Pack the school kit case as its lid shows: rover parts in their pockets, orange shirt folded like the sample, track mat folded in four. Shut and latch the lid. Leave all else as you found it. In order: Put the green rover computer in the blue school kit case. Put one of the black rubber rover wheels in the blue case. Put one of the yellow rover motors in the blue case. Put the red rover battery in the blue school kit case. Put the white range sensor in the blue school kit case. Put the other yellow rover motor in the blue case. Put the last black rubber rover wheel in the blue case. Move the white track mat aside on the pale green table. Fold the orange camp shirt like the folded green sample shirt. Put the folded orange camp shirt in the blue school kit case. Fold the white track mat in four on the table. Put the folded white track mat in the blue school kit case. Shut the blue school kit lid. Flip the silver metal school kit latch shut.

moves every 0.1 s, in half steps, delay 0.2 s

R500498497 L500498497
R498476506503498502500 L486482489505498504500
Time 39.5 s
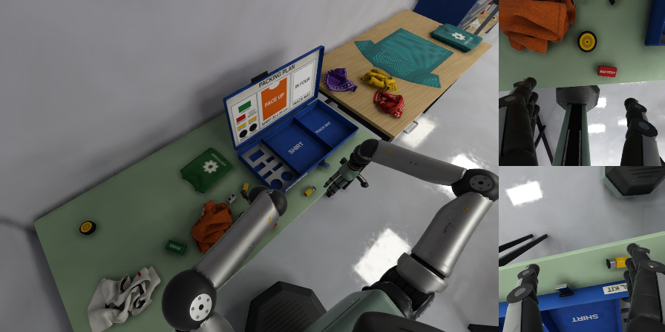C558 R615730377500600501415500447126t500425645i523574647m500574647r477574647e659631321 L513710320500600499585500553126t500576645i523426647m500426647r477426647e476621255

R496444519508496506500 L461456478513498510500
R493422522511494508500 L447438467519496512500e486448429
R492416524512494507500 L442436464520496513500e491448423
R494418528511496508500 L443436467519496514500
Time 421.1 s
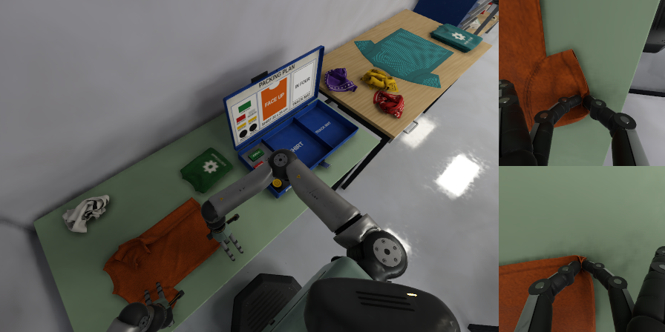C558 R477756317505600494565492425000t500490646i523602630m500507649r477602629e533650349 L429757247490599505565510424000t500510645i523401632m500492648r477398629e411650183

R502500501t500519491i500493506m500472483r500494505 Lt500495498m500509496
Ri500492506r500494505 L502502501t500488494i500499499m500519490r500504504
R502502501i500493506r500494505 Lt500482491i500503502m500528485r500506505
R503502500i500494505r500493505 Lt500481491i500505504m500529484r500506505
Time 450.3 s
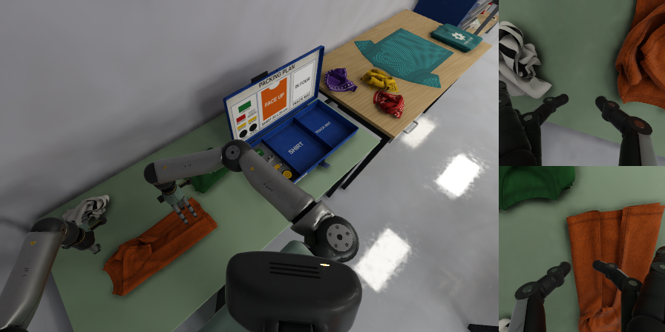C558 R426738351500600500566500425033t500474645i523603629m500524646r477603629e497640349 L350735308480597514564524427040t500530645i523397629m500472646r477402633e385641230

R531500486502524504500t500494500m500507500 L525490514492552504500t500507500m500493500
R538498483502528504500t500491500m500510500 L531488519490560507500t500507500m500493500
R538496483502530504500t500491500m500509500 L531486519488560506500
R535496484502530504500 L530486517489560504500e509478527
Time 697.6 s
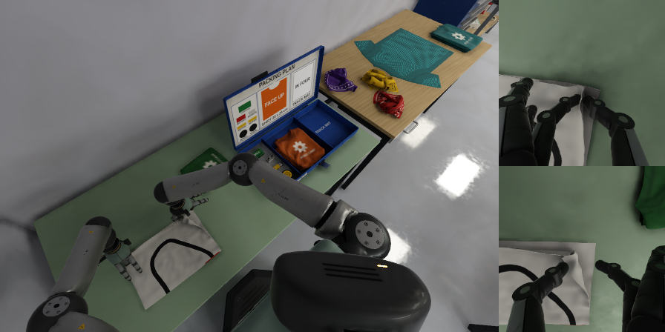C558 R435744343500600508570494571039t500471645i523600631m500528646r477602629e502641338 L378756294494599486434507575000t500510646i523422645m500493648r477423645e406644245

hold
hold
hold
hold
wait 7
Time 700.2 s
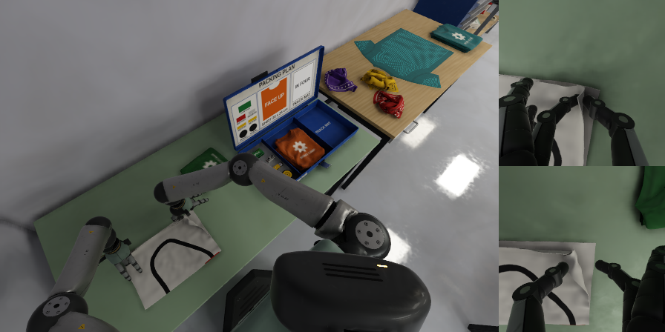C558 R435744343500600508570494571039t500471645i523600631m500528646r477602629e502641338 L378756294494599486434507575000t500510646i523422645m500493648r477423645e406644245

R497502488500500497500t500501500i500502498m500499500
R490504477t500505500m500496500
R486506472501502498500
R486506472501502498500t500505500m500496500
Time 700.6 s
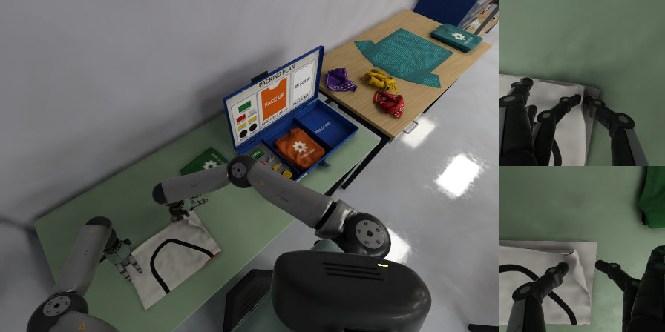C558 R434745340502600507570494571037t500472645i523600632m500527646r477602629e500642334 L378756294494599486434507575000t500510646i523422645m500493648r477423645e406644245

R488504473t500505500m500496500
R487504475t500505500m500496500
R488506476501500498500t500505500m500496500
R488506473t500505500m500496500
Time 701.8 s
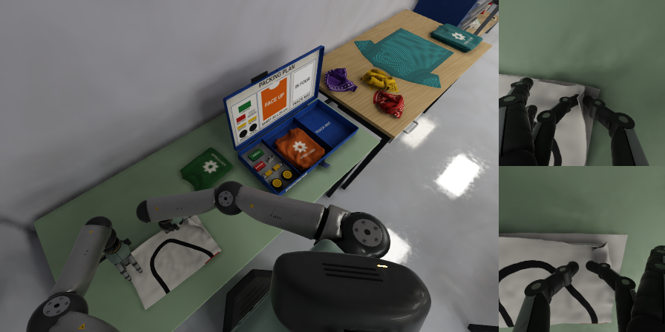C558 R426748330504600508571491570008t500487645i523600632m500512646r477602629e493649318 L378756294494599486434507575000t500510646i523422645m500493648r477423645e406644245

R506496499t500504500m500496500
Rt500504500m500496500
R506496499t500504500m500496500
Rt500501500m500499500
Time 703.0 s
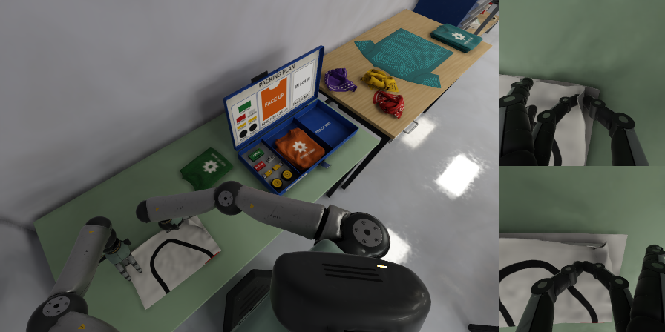C558 R426748329504600509571491570000t500494644i523591639m500506646r477593637e493649318 L378756294494599486434507575000t500510646i523422645m500493648r477423645e406644245

Ri500501499r500494504
Rr500496502
hold
Rr500498501
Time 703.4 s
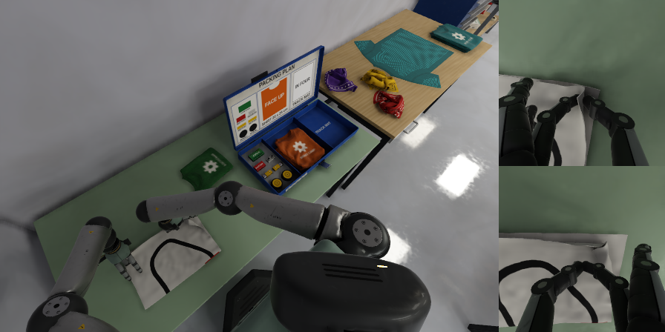C558 R426748329504600509571491570000t500494644i523584643m500506646r477585642e493649318 L378756294494599486434507575000t500510646i523422645m500493648r477423645e406644245

Rr500497502
Rr500496502
Rr500498501
hold
Rr500499500
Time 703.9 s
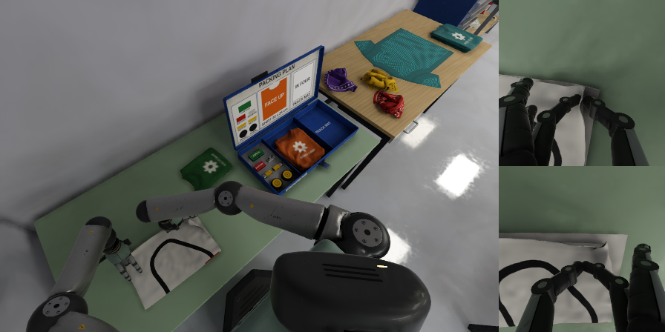C558 R426748329504600509571491570000t500494644i523584643m500506646r477581644e493649318 L378756294494599486434507575000t500510646i523422645m500493648r477423645e406644245

hold
hold
Rr500498501
Rr500498501
Rr500498501
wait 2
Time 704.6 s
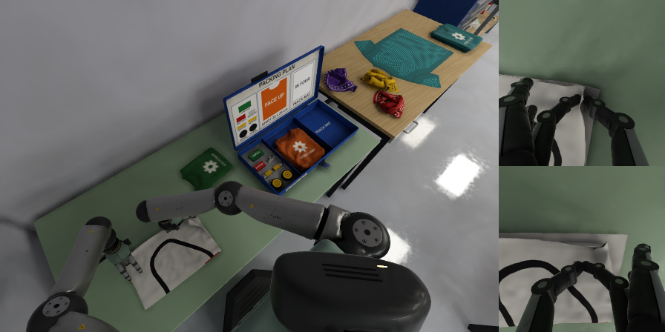C558 R426748329504600509571491570000t500494644i523584643m500506646r477579645e493649318 L378756294494599486434507575000t500510646i523422645m500493648r477423645e406644245

hold
hold
hold
hold
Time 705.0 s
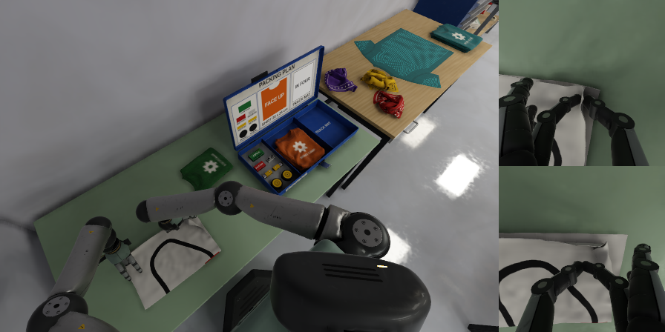C558 R426748329504600509571491570000t500494644i523584643m500506646r477578645e493649318 L378756294494599486434507575000t500510646i523422645m500493648r477423645e406644245

hold
hold
hold
hold
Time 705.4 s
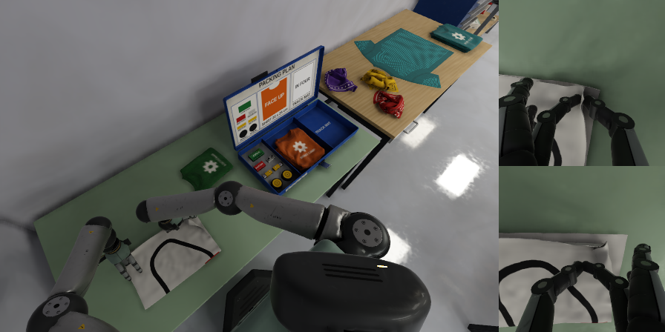C558 R426748329504600509571491570000t500494644i523584643m500506646r477578645e493649318 L378756294494599486434507575000t500510646i523422645m500493648r477423645e406644245

hold
hold
hold
hold
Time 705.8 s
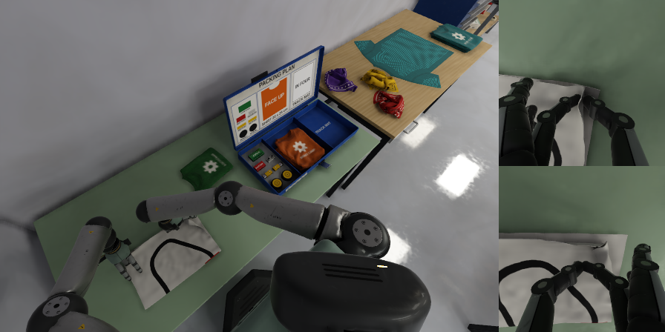C558 R426748329504600509571491570000t500494644i523584643m500506646r477578645e493649318 L378756294494599486434507575000t500510646i523422645m500493648r477423645e406644245

hold
hold
hold
hold
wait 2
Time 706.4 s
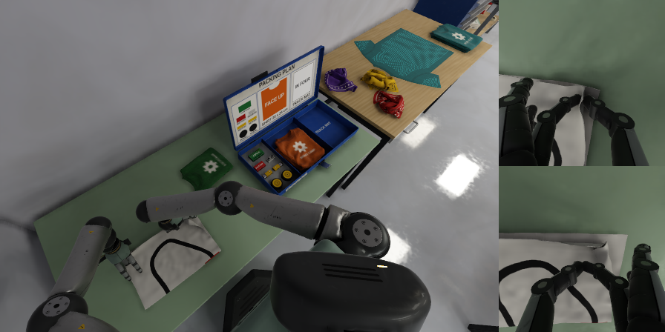C558 R426748329504600509571491570000t500494644i523584643m500506646r477578645e493649318 L378756294494599486434507575000t500510646i523422645m500493648r477423645e406644245

hold
hold
hold
hold
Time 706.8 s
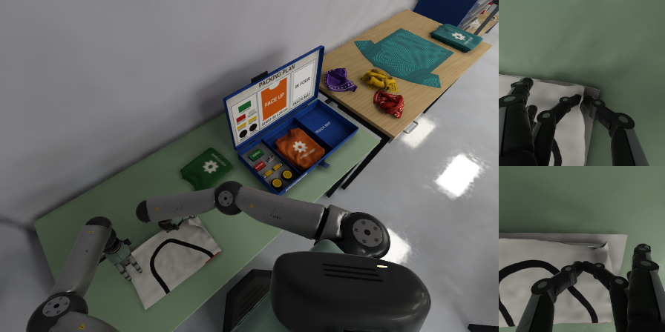C558 R426748329504600509571491570000t500494644i523584643m500506646r477578645e493649318 L378756294494599486434507575000t500510646i523422645m500493648r477423645e406644245

hold
hold
hold
hold
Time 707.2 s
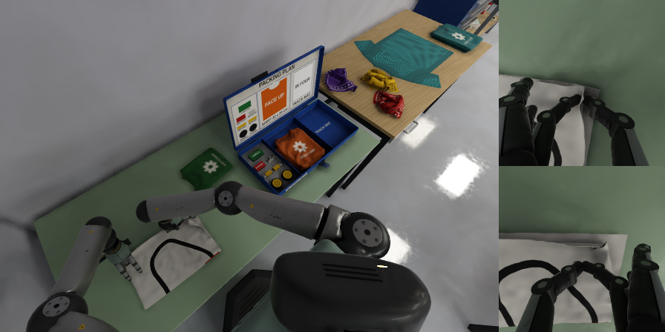C558 R426748329504600509571491570000t500494644i523584643m500506646r477578645e493649318 L378756294494599486434507575000t500510646i523422645m500493648r477423645e406644245

hold
hold
hold
hold
hold
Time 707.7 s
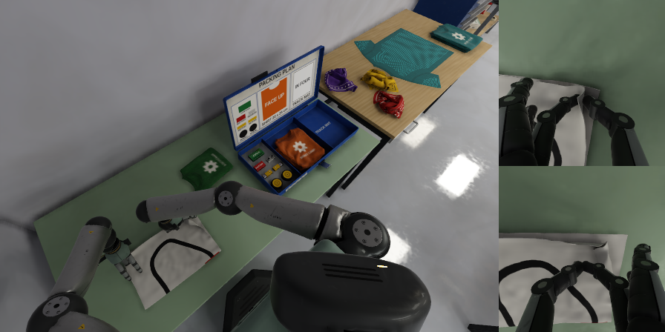C558 R426748329504600509571491570000t500494644i523584643m500506646r477578645e493649318 L378756294494599486434507575000t500510646i523422645m500493648r477423645e406644245

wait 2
R508508499499500504500
R511516498500500510500
R510518500502500511500
R508518499502500511500
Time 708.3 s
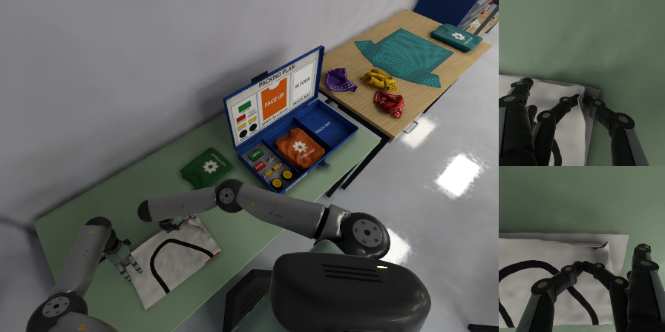C558 R427750329501600509571493570000t500494644i523584643m500506646r477578645e495649324 L377756294494599486434507575000t500510646i523422645m500493648r477423645e406644245

R505518496500498513500
R507516498500498513500
R511510506
R515504514500500503500
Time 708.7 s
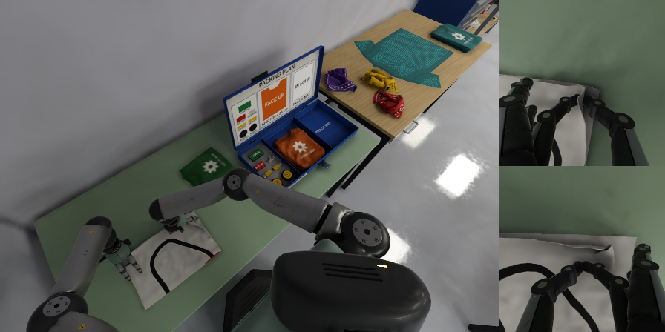C558 R427754329492599510571499571000t500494644i523584643m500506646r477578645e499650332 L378756294494599486434507575000t500510646i523422645m500493648r477423645e406644245

R514500515
R515498516
R516498515
R515498516
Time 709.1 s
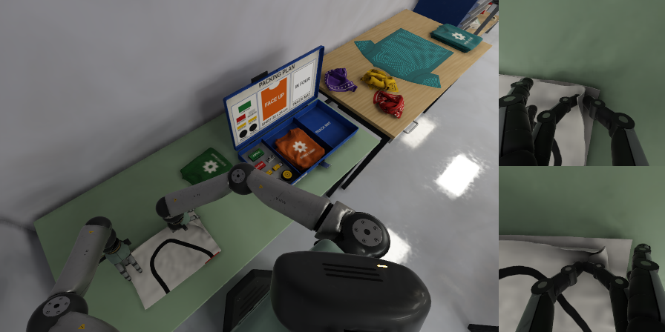C558 R430755332491599510571499571000t500494644i523584643m500506646r477578645e502650336 L378756294494599486434507575000t500510646i523422645m500493648r477423645e406644245

R514498515
R512498517501500498500
R512498517
R512498517501500498500
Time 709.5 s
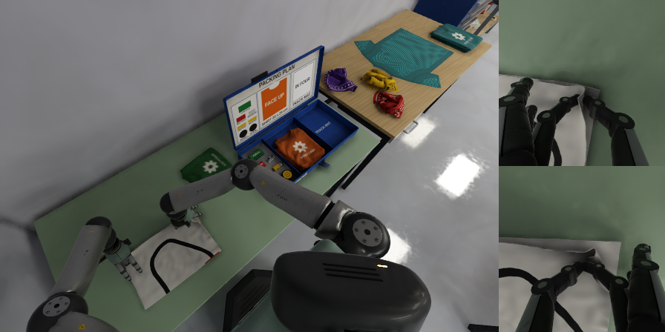C558 R432755336491599510571499571000t500494644i523584643m500506646r477578645e504649338 L378756294494599486434507575000t500510646i523422645m500493648r477423645e406644245

R512498517501500498500
R511498518501502498500
R511498518504502498500
R512498517
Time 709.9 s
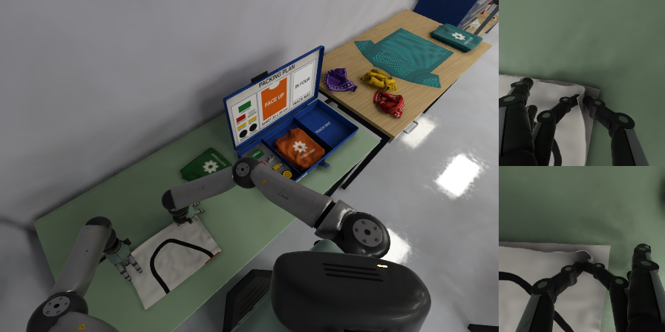C558 R434755340493599511571497570000t500494644i523584643m500506646r477578645e505649340 L378756294494599486434507575000t500510646i523422645m500493648r477423645e406644245

R511498516501500498500
R511498518
R511498516501500498500
R511498516
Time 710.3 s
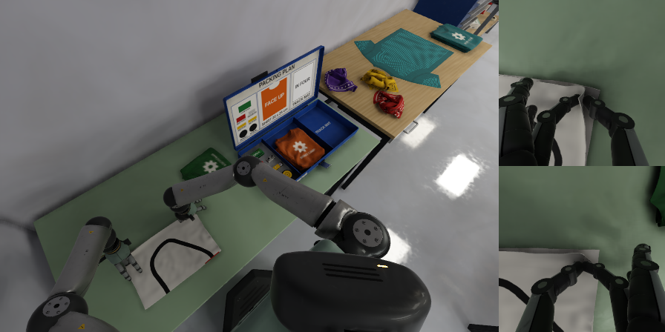C558 R436755344494599513571495570000t500494644i523584643m500506646r477578645e506649341 L378756294494599486434507575000t500510645i523422645m500493648r477423645e406644245

R511498516501500498500
R512498517501500498500
R512498517503500500500
R512496517t500514493m500478488
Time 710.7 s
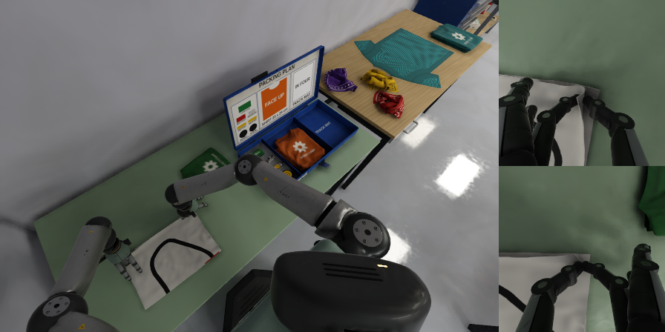C558 R438755348495599513571494570000t500494644i523584643m500506646r477578645e507648342 L378756294494599486434507575000t500510645i523422645m500493648r477423645e406644245

R509486512t500505496i500508495m500488493r500506497
R505474506t500489500i500514490m500507499r500514492
R505468504497500500500t500481501i500512491m500520501r500523485
R506468505496500502500t500482501i500513490m500521502
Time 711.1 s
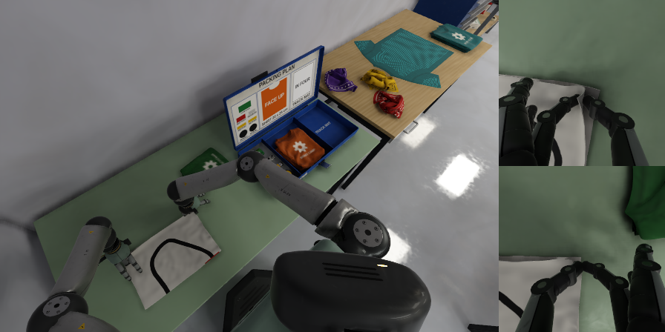C558 R439752350495599514571493570000t500492644i523590639m500507645r477584642e508646344 L378756294494599486434507575000t500510645i523422645m500493648r477423645e406644245

R506470505498500503500t500484500i500511491r500511491
R505472504t500490500m500507500
R505480504499500502500i500504496
Rr500502498
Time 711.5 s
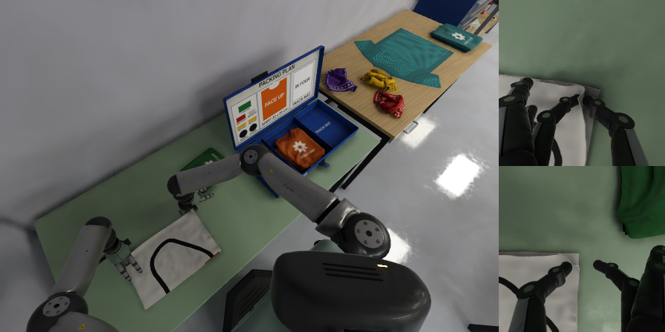C558 R440746352494599513571495570036t500473645i523602630m500527647r477601631e511642348 L378756294494599486434507575000t500510645i523422645m500493648r477423645e406644245

Rt500499500
hold
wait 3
R500500500
hold
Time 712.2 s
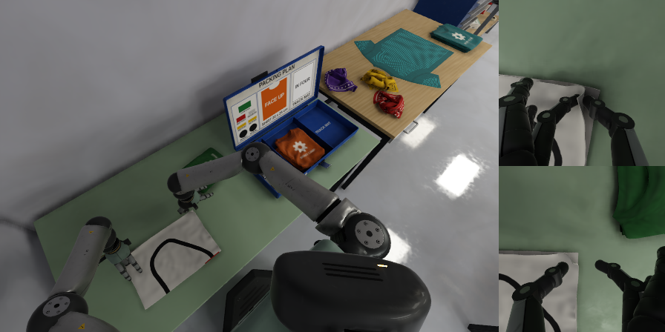C558 R440745352493599512571496570039t500471645i523603629m500528647r477600632e511641348 L378756294494599486434507575000t500510645i523422645m500493648r477423645e406644245

hold
hold
hold
hold
hold
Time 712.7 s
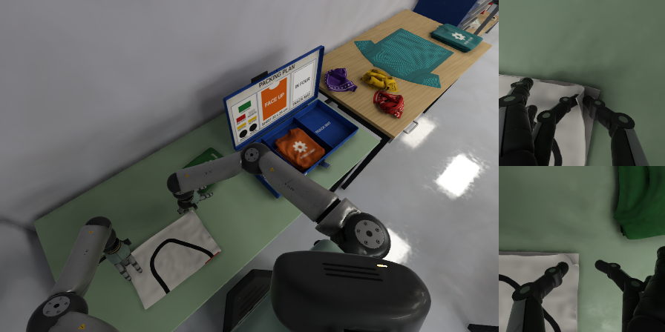C558 R440746352493599512571496570039t500471645i523603629m500528647r477600632e511642348 L378756294494599486434507575000t500510645i523422645m500493648r477423645e406644245

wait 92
L502498501t500484492i500498499m500526485r500497499
L500498503t500495496i500488494m500511492r500488494
L499498504t500507499i500481488m500494497r500482490
L499498504t500512500i500482488m500488498r500486492
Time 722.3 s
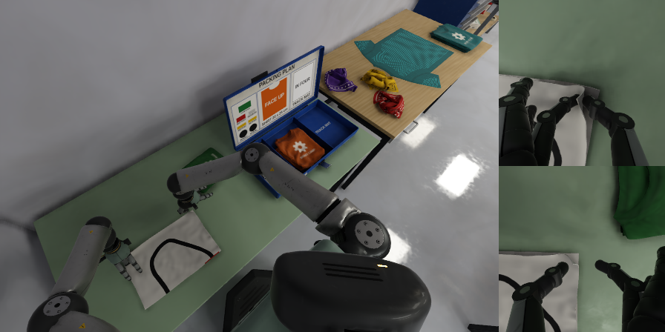C558 R440745352493599512571496570039t500471645i523603629m500528647r477600632e511642348 L377756294494599486434507575000t500509645i523418644m500492648r477418643e406644246

L499498504t500513501i500486489m500487500r500488491
L499498504t500508501m500491501
L499498504t500503500m500497500r500494495
L499498504r500496496
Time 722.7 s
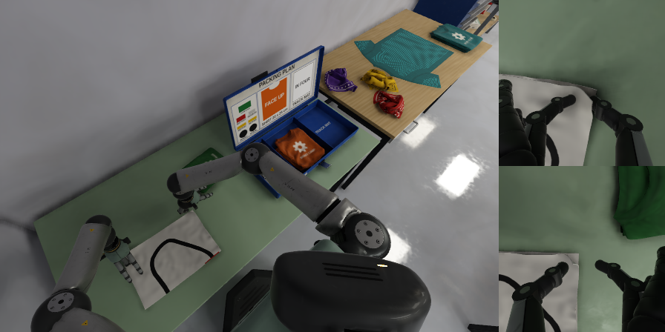C558 R440746352493599512571496570039t500471645i523603629m500528647r477600632e511642348 L376757295494599486434507575022t500520645i523399630m500481646r477401633e407644247

L495498506
L492498511r500499499
L489496514
L489496514r500497498
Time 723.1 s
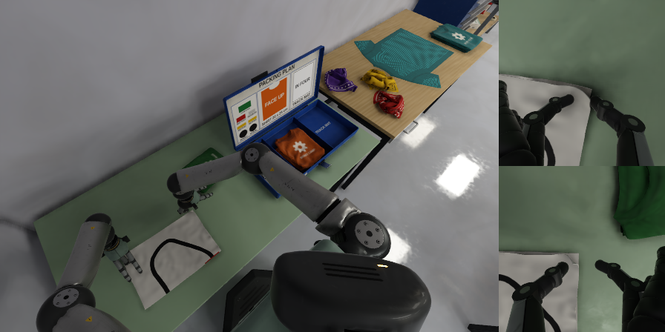C558 R440745352493599512571496570039t500471645i523603629m500528647r477600632e511642348 L375757297494599486434507575023t500521645i523398629m500481646r477401632e408646250

L489498512r500497497
L492492511t500503500m500497500r500498498e517522528
L498468509t500506500m500494500r500499499
L505444506t500506500
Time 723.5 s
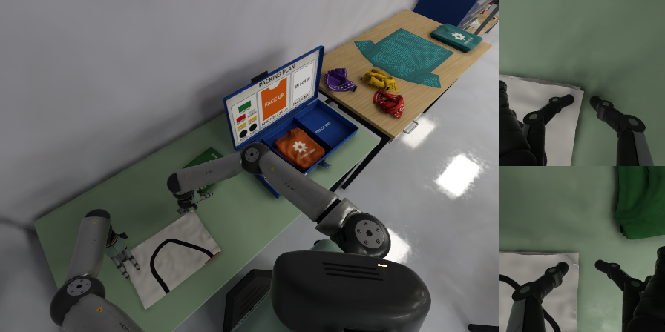C558 R440746352493599512571496570039t500471645i523603629m500528647r477600632e511642348 L372757300494599486434507575023t500521645i523398629m500480646r477398630e410647254

L508432506
L509436504
L506460502
hold
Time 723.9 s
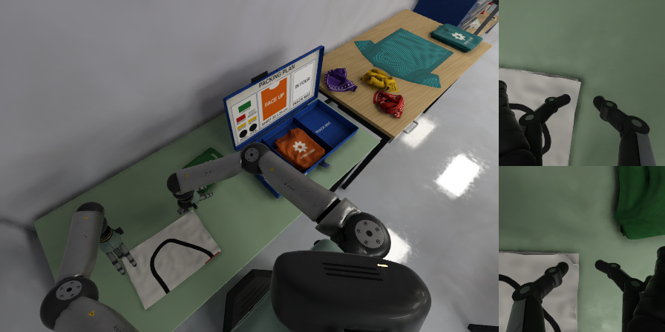C558 R440745352493599512571496570039t500471645i523603629m500528647r477600632e511642348 L372743302494599486434506575034t500527645i523398629m500475646r477398629e409640252

L504498498
hold
R507496498500502500500t500502500m500498500 L507496500500502500500
R514490491498520503500t500504499i500499501m500495499 L518492506502512501500
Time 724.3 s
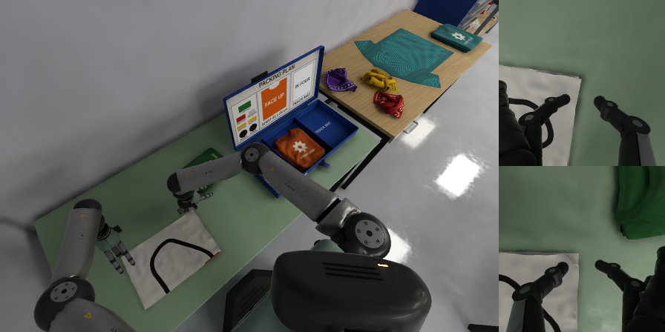C558 R439746352493599512571496570039t500471645i523603629m500528647r477600632e511642348 L372742302494599486434506575035t500527645i523398629m500475646r477398629e409639252

R522484484498538506500t500501500i500500501m500499500 L529488515503522502500
R526482482498544506500t500501500 L534486518504526501500
R527482481495546506500 L533486520504526501500
R526482482495546506500 L531486519504526501500
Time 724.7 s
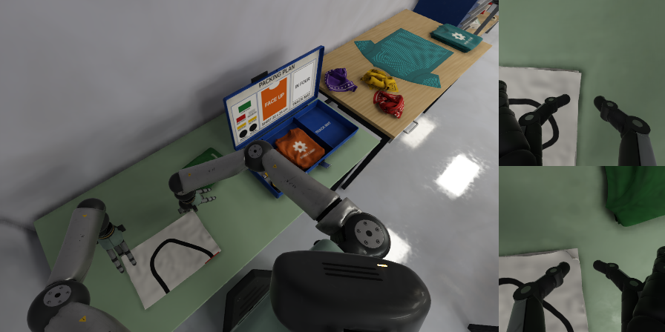C558 R443743349493599512585500552035t500472645i523603629m500525646r477600632e514641351 L377740305491599489445504583035t500527645i523398629m500475646r477398629e408636250

R524482481495546506500i500502498 L531486519506528502500
R526482479496546505500 L534486518506528502500
R526482479496546505500e513494510 L532486517504526501500
R524480481495546506500e514484511 L533486520504526501500
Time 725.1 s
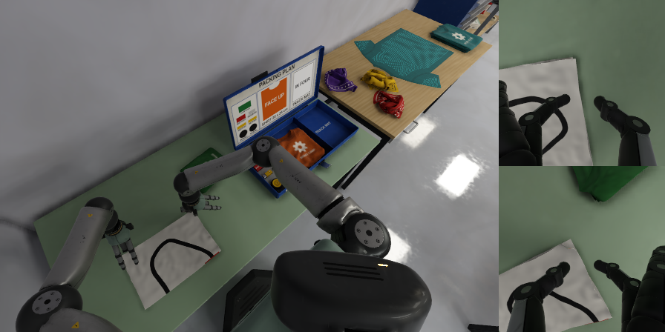C558 R448739345492599511598506519036t500473645i523601631m500526647r477600632e519642355 L383738310489599495463501593035t500527645i523398629m500475646r477398629e407633248

R526480482495546506500e512488511 L533486520504528501500
R526484479495546506500e510486510 L531488519504526501500
R524484481495546506500e508484506 L531488519506526502500e502500504
R523490477496546505500e505490504 L536492519503526502500e506494509
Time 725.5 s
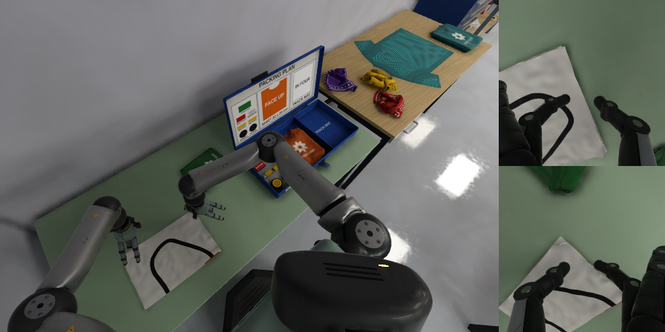C558 R453736341491599511599510488036t500473645i523601631m500526647r477600632e522640357 L389736314488599500481498598035t500527645i523398629m500475646r477398629e407631247

R522496471496548505500e500492500 L537498521500526503500e510494517
R520498470495548506500e500496500 L536502522502526504500e511494521
R520500470495548506500e498494499 L536504522502526504500e510498517
R522502471495548506500e497490498 L537502521500526503500
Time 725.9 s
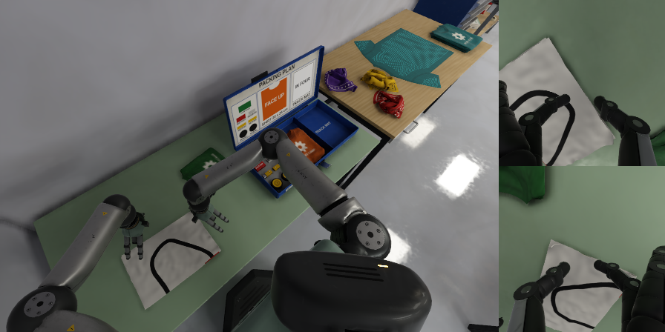C558 R457735334490599511585514449036t500473645i523601631m500526647r477600632e524636359 L397735319486599505503495600035t500527645i523398629m500475646r477398629e408628249

R522500471496548505500 L537500521500526503500
R521502469496548505500e495504496 L537502521501526506500
R521502469497548508500e495496496 L539504522501526506500
R520498470497548508500e495496496 L536500522500526503500
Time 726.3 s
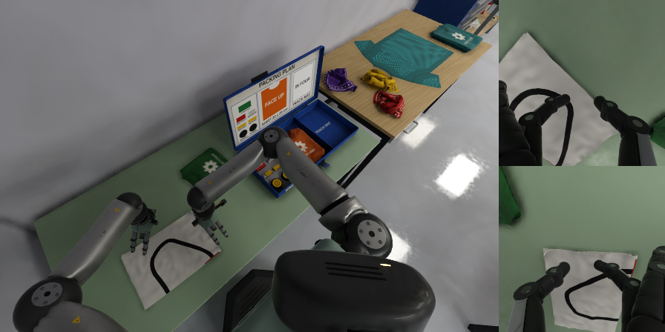C558 R462735328490599512560515422036t500473645i523601631m500526647r477600632e523636358 L405736324484598508524495597035t500527645i523398629m500475646r477398629e410628253

R520498470495548506500e495500496 L537500523500526503500
R520502470496548505500e490494493 L537504521501526506500
R519500472496546505500e489492492 L536502522501526506500
R515504474495544506500e492502494 L533504520500522503500
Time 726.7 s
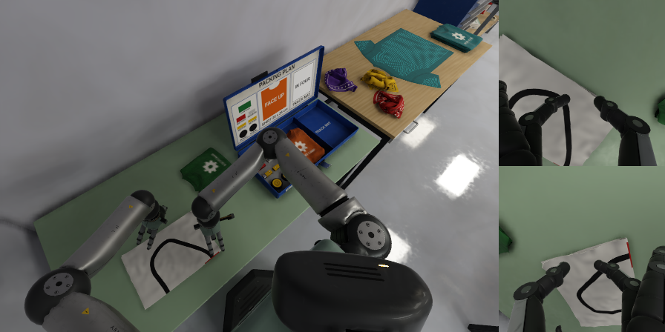C558 R466736321489599513527515405036t500473645i523601631m500526647r477600632e522634357 L413737329483598512543496590035t500527645i523398629m500475646r477398629e413627257

R509510474494544508500e490510493 L533510520499516502500
R508510476495544506500e489500492 L530512520499514502500
R507510478495542506500e487500490 L530510520500514503500
R507510478496542509500e490510493 L530510520500514503500
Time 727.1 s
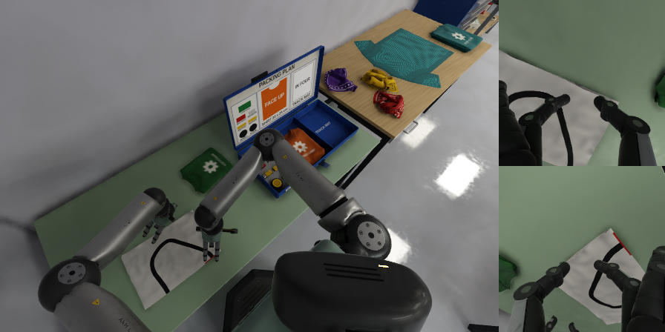C558 R468737316488598513493512401036t500473645i523601631m500526647r477600632e519634355 L420739334483598514555498583035t500527645i523398629m500475646r477398629e417628262

R507510475496544509500e492518494 L531510521499514504500
R508510476495542506500 L531512519499516504500
R507510478495542506500 L530510520500516503500
R507512478494544508500e484502488 L530510520499514502500
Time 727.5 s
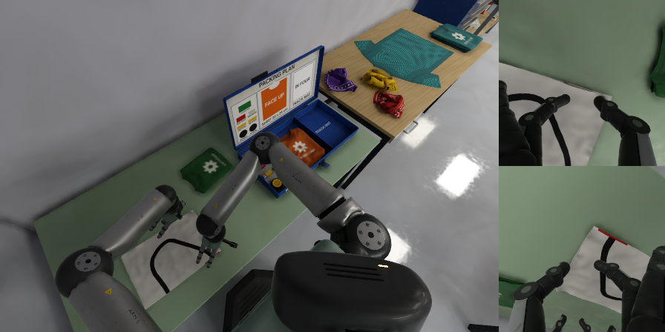C558 R469740311487598513460507408036t500473645i523601631m500526647r477600632e517637353 L426742339482597515565500576035t500527645i523398629m500475646r477398629e421629268

R507510475494544508500e482490484 L530510520499514502500
R508508476495542506500 L530510520500514503500
R507510478495540506500 L530510517500514503500
R505506486496524505500 L520506510
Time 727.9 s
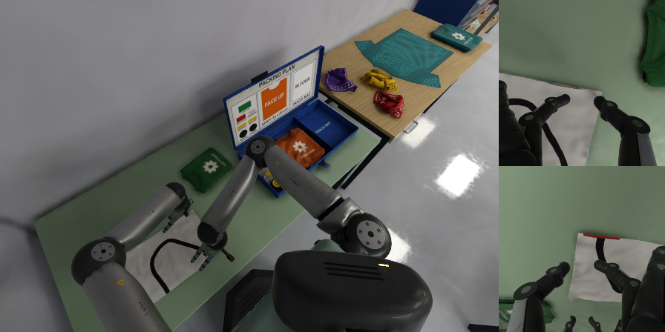C558 R470743306486598514432501426036t500473645i523601631m500526647r477600632e513638350 L433744344483597517573501569035t500527645i523398629m500475646r477398629e426631273

hold
hold
hold
hold
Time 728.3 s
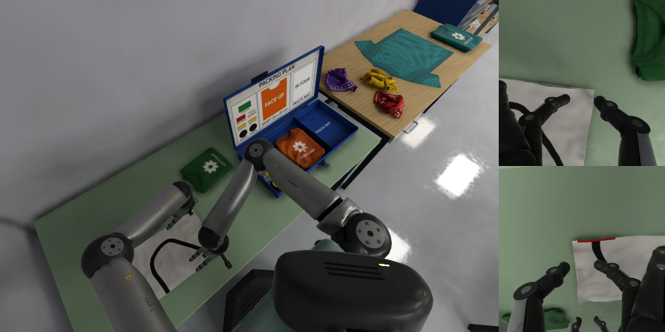C558 R470744304485598514425498434036t500473645i523601631m500526647r477600632e513640350 L435745345483597517575502566035t500527645i523398629m500475646r477398629e427632274

hold
R498498499 L498496499
hold
hold
hold
